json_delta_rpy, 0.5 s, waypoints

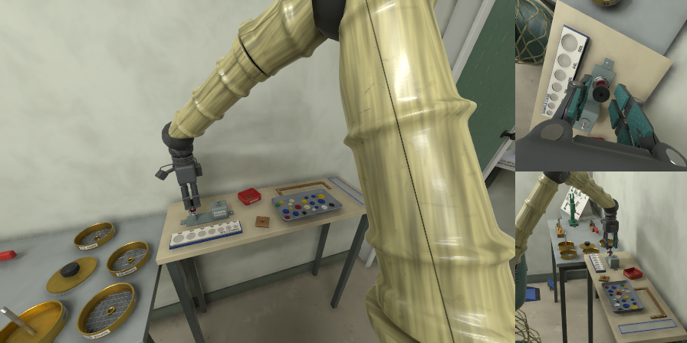R 685 -15 96, 1 1 -100, 100 2 1, 40. Camera 134 -37 464, 82 -35 -46, -39 -92 0

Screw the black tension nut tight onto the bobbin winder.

{"arm": {"position": {"x": -0.6, "y": 1.4, "z": 0.2}, "rotation": {"roll": -0.8, "pitch": -0.2, "yaw": 39.0}}}
